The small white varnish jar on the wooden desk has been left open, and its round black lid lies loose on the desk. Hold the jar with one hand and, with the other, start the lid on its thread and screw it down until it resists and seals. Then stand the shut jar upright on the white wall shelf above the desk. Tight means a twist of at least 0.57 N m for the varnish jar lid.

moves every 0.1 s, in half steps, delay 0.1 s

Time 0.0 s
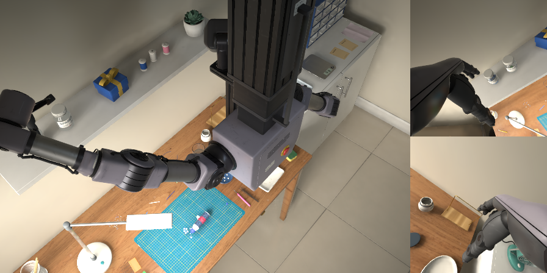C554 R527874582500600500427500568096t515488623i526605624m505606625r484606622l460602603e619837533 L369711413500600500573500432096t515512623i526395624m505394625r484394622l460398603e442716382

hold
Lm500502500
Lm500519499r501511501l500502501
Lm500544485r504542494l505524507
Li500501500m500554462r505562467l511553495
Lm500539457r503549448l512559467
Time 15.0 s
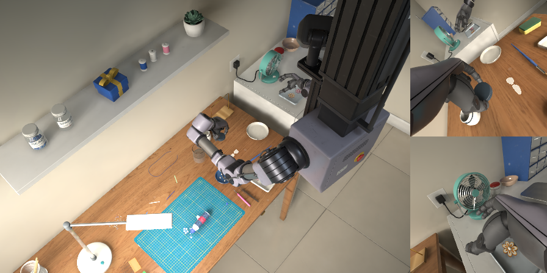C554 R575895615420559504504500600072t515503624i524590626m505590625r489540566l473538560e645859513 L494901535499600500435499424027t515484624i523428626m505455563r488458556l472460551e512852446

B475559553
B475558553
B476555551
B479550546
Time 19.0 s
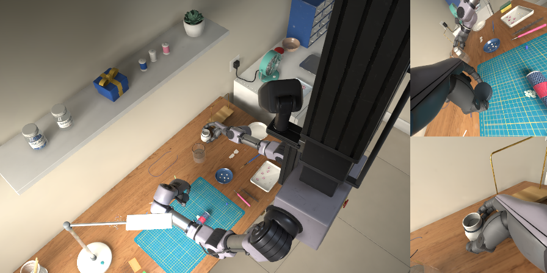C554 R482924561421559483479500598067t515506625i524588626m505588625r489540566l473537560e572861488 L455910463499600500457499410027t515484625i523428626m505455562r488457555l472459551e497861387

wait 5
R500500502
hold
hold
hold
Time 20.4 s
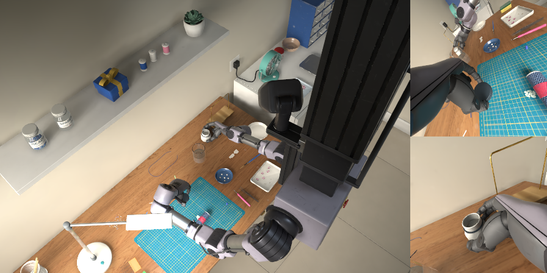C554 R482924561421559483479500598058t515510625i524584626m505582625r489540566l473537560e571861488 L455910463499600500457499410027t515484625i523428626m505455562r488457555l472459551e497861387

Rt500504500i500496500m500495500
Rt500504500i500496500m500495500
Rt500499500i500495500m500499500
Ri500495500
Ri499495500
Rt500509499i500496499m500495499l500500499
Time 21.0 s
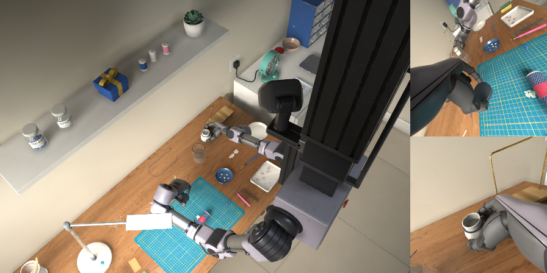C554 R482924561421559483479500598052t515510625i523577626m505578625r489540566l473537560e571861488 L455910463499600500457499410027t515484625i523428626m505455562r488457555l472459551e497861387

Rt502528495i499489498m500487497r500500497l500500498
Rt503543488i499481496m500481494l500500497
Rt504545485i498478494m500479492r500500497
Rt505546485i498475494m500476492r500500497l500500497
hold
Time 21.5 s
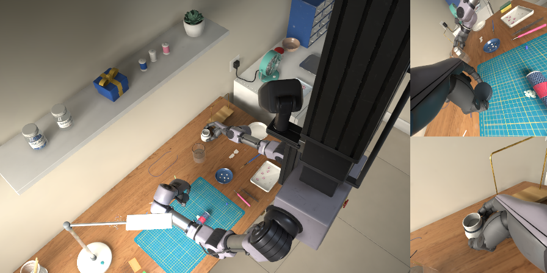C554 R482923561421559483479500598047t514514624i523576625m505577625r489540563l473537557e571861488 L455910463499600500457499410027t515484625i523428626m505455562r488457555l472459551e497861387

R500502500r500500497l500500498
Rt506546484r500501497l500500498
hold
Rr500501497l500501498
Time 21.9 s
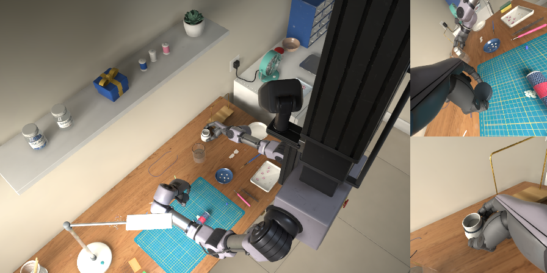C554 R482923561421559483479500598047t515514624i523576626m505576625r488541558l473538553e571861489 L455910463499600500457499410027t515484625i523428626m505455562r488457555l472459551e497861387

hold
hold
R496492498r500501499l500501499
R490474495500498502500
R477452490500494502500t505543486i498478494m500478492r500501499l500501499
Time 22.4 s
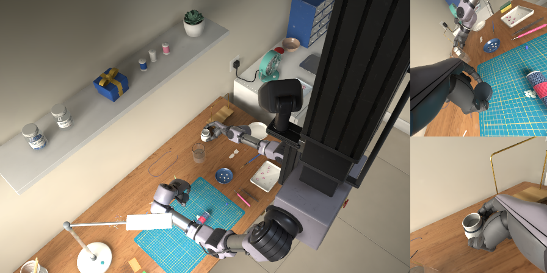C554 R481921561421559482478500598047t515514624i523576626m505576625r488542556l473539552e572861488 L455910463500600500457499410027t515484625i523428626m505455562r488457555l472459551e497861387

R463438484500490502500t504535491i499482496m500482494r500501499l500501499
R448430473500486502500t504538489i498480495m500480493 L496496504500498500500
R432426462502480502500t505542486i498478494m500478492 L493488510502496498500
R423430453502474500500t505546484i498476494m500476492 L489480515504492498500
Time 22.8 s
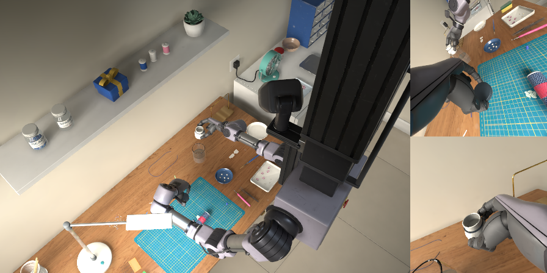C554 R470907555423558475468499595047t515514624i523576626m505576625r488543555l472540551e569861485 L455909464500600500458500409027t515484625i523428626m505455562r488457555l472459551e497860388

R418436443504468498500r500500501 L486476523504488498500
R420448429504464496500m500476491 L486472529504484496500
R425460415504460496500t506546484 L486470535504482494500
R436476404504458496500 L484464537504480494500
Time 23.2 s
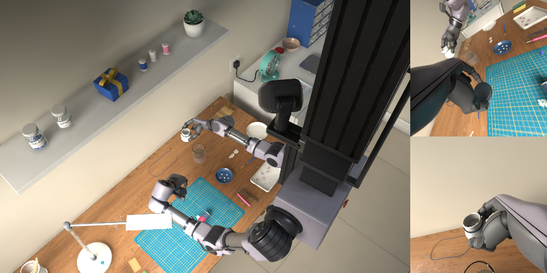C554 R454896539433561458445498584047t514514624i523576626m505576626r488543556l472540551e559857484 L452903470503600503468504405027t515484625i523428626m505455562r488457555l472459551e495858390

R449492396502458496500 L481462539504480494500
R461506389500460498500 L482462537504480494500
R471518388498462498500 L480462533504482496500
R481526387496466500500 L478464529506484498500
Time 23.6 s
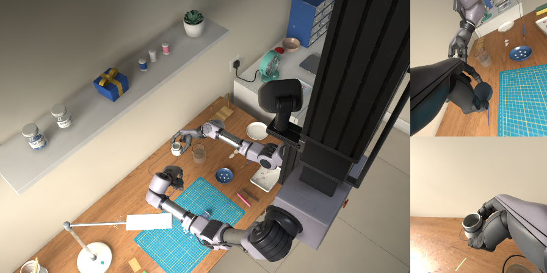C554 R446897516449563441424498564047t515514624i523576626m505576625r488543556l472540551e552854478 L448895478506600507482508402027t515484625i523428626m505455562r488457555l472459551e492854395

R487528393496470500500 L478470523506486500500
R494530401496474500500 L479482519504488500500
R497526416496480502500 L483498513504490500500
R501522428494484502500 L487506509
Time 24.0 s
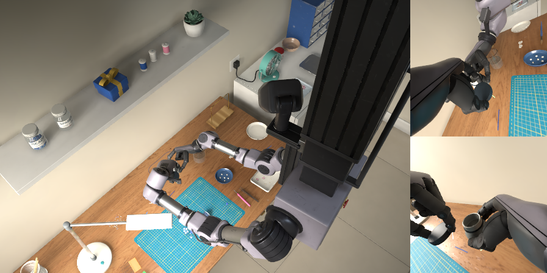C554 R444902494460561431413499549047t515514624i523576626m505576625r488543556l472540551e550855472 L444891482505599511491511401027t515484625i523428626m505455562r488457555l472459551e490852396

R502520438494486500500 L496504504502496500500
R503514458 L498500500
R501506480498496500500 L500500500
hold
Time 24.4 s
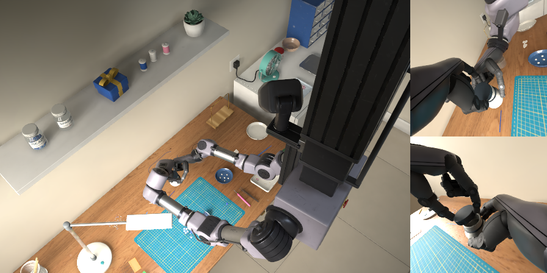C554 R445906484465559427410500543047t515514624i523576626m505576625r488543556l472540551e550856468 L443892482505599511493512401027t515484625i523428626m505455562r488457555l472459551e490852396

hold
hold
hold
hold
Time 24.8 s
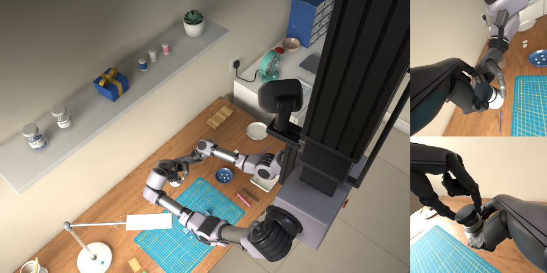C554 R445905485466559427410500543047t515514624i523576626m505576625r488543556l472540551e550856468 L443892483505599512493512401027t515484625i523428626m505455562r488457555l472459551e490852396

hold
hold
L502500502
hold
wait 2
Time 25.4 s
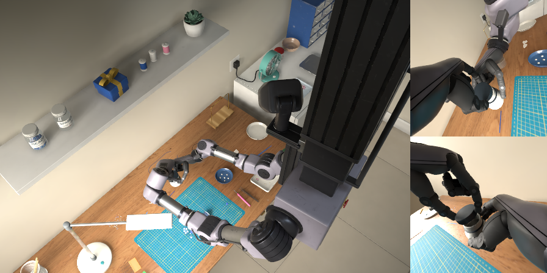C554 R445905485466559427410500543047t515514624i523576626m505576625r488543556l472540551e550856468 L443892483505599511493512401027t515484625i523428626m505455562r488457555l472459551e490852397

hold
L502504502
L504508502
L504512502
L502512500
L500510502
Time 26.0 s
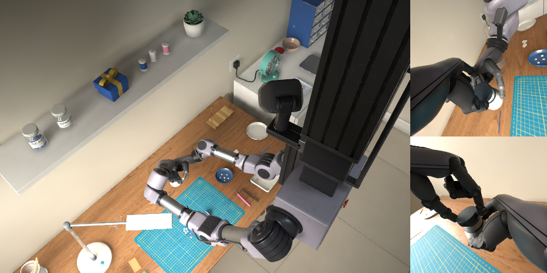C554 R445905485466559427410500543047t515514624i523576626m505576625r488543556l472540551e550856468 L444894483505599511493512401027t515484625i523428626m505455562r488457555l472459551e491852397

L502506504
L504502506
L504502506
L502502506498500502500
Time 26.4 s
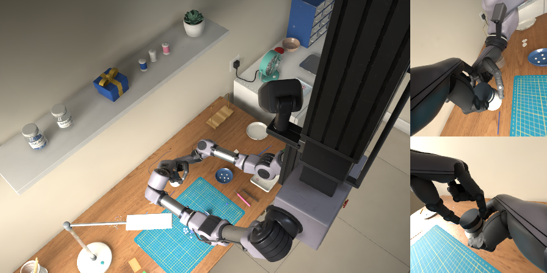C554 R445905485466559427410500543047t515514624i523576626m505576625r488543556l472540551e550856468 L444895484505599511493512401027t515484625i523428626m505455562r488457555l472459551e491852397

L502502506492502503500
L502502506488500505500
R498498500 L502504504486500507500
L500506500488500507500i499512497
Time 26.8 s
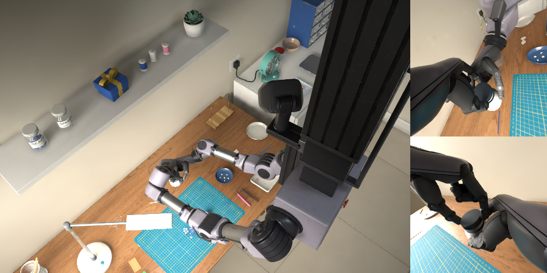C554 R445905485466559427410500543047t515514624i523576626m505576626r488543556l472540551e550856468 L444895485502600505493505400027t515484625i523428626m505455562r488457555l472459551e491851400

L500506498
L500506498
hold
hold
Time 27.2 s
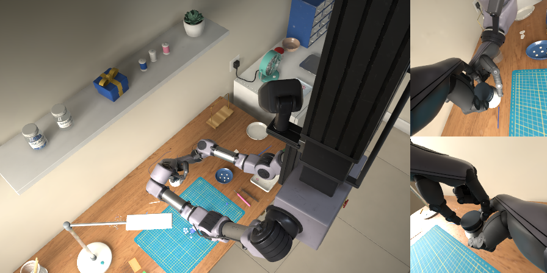C554 R445905485466559427410500543047t514514624i523576626m505576625r488543556l472540551e549855468 L444896484500600501492500400027t515484625i523428625m505455562r488457555l472459551e491851401

R506498494500492500500 L508500495500516500500
R517498489500484500500 L519500489500532500500
R525498490500476500500 L529500488500546500500t502485498i499512498
R531500488500472500500 L537500488500554498500
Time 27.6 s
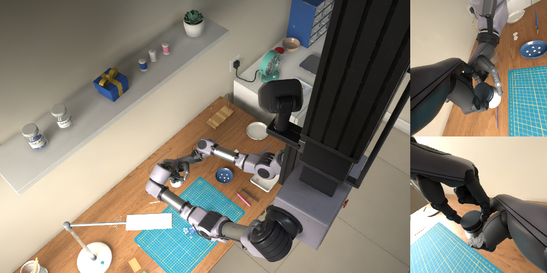C554 R447905483471559424407500536047t515514624i523576626m505576625r488543556l472540551e550855470 L447896483500600500477500403027t516484625i523428625m505455562r488457555l472459551e490850401

R537500488500468500500 L541500489500560498500
R539500486500466500500 L545502487498562500500
R539498486500466500500 L547500485498564500500
R537498486500468500500 L543500487500562500500
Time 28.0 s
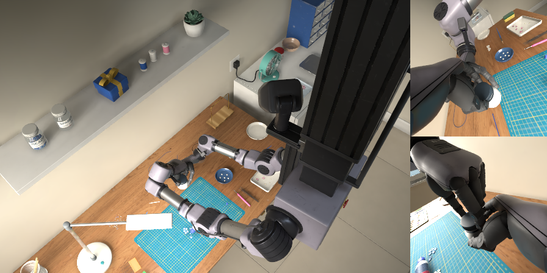C554 R456905480489559420401500514047t515514624i523576626m505576625r488543556l472540551e549854474 L456896480499600500438500422027t516484625i523428626m505455562r488457555l472459551e489846404

R527500490500476500500 L531500490500548498500
R518500493498484500500 L520500493498530498500
R512498495498488498500 L514500495498520500500
R512500495500490498500 L514500495500518500500
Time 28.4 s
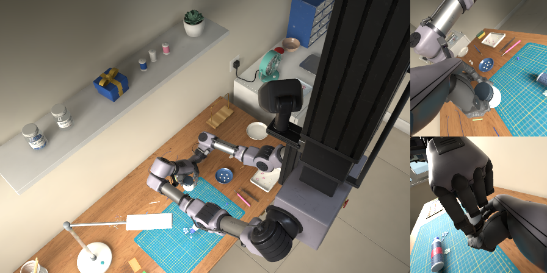C554 R461905478501558419400499498047t515514624i523576626m505576625r488543556l472540551e548852477 L462896478500600500417500444027t516483625i523428626m505455562r488457555l472459551e489844407

R510500497500490500500 L512500495500518500500
R510500495500488500500 L514502495500520500500
R514498495500486500500 L518500495498526500500
R519498491500484500500 L522500493498532500500
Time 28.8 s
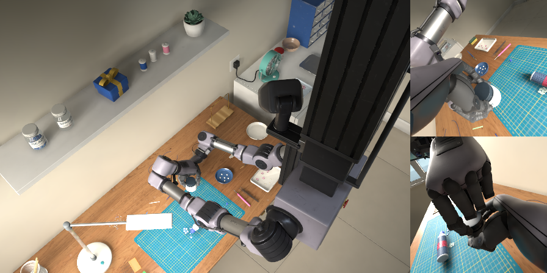C554 R464905477508559419400500490047t515514624i523576626m505576625r488543556l472540551e547851478 L465897477500600500410500457027t516484625i523428626m505455562r488457555l472459551e489843409

R514500495500488498500 L516500495500522500500t501488498i499511498
hold
Lt501487498
Lt501485497i499513497
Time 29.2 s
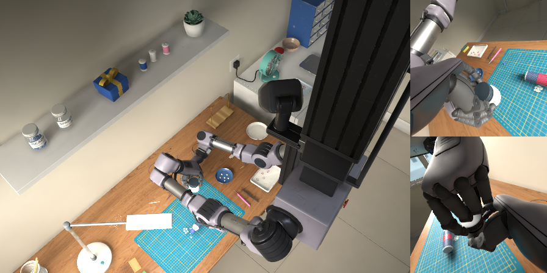C554 R467905476513558420401500484047t515514624i523576626m505576625r488543556l472540551e547850479 L468897476500600500405500469027t516484625i523428626m505455562r488457555l472459551e490842410

Lt500489498i499510498
L500500500500502500500t500496500i500503500
L500500500500504500500t500501500i500499500
R500498498500498500500 L502500500
Rt507546484 Lt500501500i500499500
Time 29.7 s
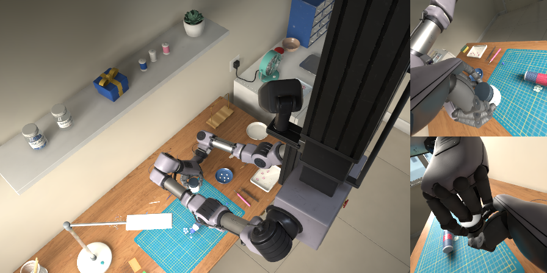C554 R467905476514558420401500483047t515514624i523576626m505576625r488543556l472540551e546850479 L468897476500600500405500470030t516486625i523426626m505455562r488457555l472459551e490842410

Li500499500
R498500502 L498500500500498500500t500502500i500497500
R488500505502510500500 L486498505500482500500t500505500i501492500m500501503r500501503l500501502
R477500511502520500500 L471496510500462500500t499505500i500494500m500501506r500503506l501502505
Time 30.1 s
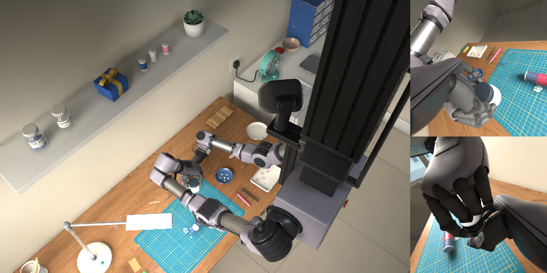C554 R466905476512559420401500485047t517514625i523576626m505575625r488543556l472540551e547850478 L467896477500600500406500466035t516489625i523423626m505455563r488457556l472460551e489842410

R467500512500530500500 L459496511500444500500t499502500m500500507r500503507l501503505
R461500516500534500500 L451498513500434500500t499499500m500500506r500501506l500502505
R457500517500538500500 L447498515500428500500t500497500m500500505r500500504l500501504
R453500519500540500500 L445498516500424502500t500497500m500501504r500500503l500500503
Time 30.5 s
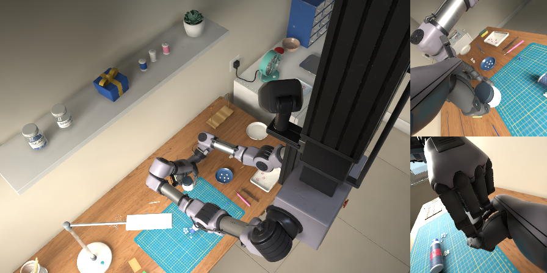C554 R457905480492559419400500509047t517514625i523576626m505575625r488543556l472540551e549853475 L457896479501600499432500427037t515490625i524419626m505456572r489460564l473463558e488845405

R455502517500538500500t503546484 L449500517502426502500
R459500515500536500500 L451502515502430502500
R465500512500532500500 L457506511502438500500
R471500512500528500500 L465506510500450502500
